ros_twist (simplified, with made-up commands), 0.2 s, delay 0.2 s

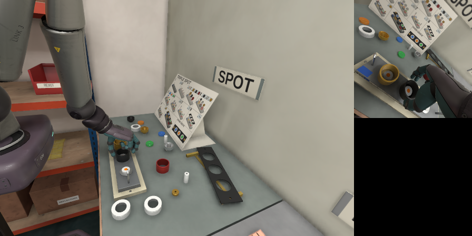R 367 77 61, 0 0 -100, 100 8 0, 59, tips 15 10 124, 24 84 125, 6 84 125, -10 40 64, -22 41 58. Base. Camera 320 -479 472, 40 81 -43, 91 -40 7

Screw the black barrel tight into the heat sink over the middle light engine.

twist: {linear: {x: -0.003, y: -0.003, z: -0.008}, angular: {x: 0.01, y: 0.01, z: -0.19}}
gripper: {position: 0.047}
thumb: {thumb_x: 0.002, thumb_y: -0.005, thumb_z: 0.000}
index: {index_x: 0.000, index_y: -0.013, index_z: 0.000}
middle: {middle_x: 0.000, middle_y: -0.013, middle_z: 0.000}
ring: {ring_x: 0.000, ring_y: 0.000, ring_z: 0.000}
little: {little_x: 0.000, little_y: 0.000, little_z: 0.000}
cmd_vel: {linear: {x: 0.000, y: 0.000}, angular: {z: 0.00}}
